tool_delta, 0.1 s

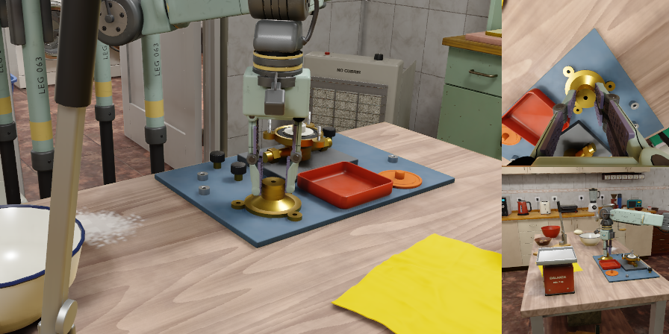R 37 320 783, 0 100 0, -100 0 8, 31. Camera 371, 1 36 93, 100 -2 0

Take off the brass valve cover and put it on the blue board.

R500500501500500500510
